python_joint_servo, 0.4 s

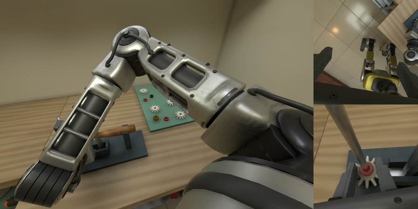R joints 104 7 -121 117 -131 93 136, 449 -53 915, 75 -25 -62, -32 -95 0, 32. L joints -21 147 56 75 140 -115 36, 365 233 1301, 0 0 -100, 0 -100 0, 110. Torso joints 383. Base. Head -46 37. Camera 101 -62 1271, 56 -57 -60, -72 -70 0
right.servo_j([1.811, 0.123, -2.112, 2.038, -2.283, 1.619, 2.367])
right.gripper.move(0.032)
left.servo_j([-0.361, 2.560, 0.979, 1.313, 2.448, -2.006, 0.627])
left.gripper.move(0.110)
torso.move(0.383)
base.move(0.000, 0.000, 0.000)
head.move(-0.798, 0.640)

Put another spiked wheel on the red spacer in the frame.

right.servo_j([1.908, 0.150, -1.991, 2.109, -2.160, 1.686, 2.319])
left.servo_j([-0.360, 2.560, 0.979, 1.314, 2.448, -2.005, 0.627])
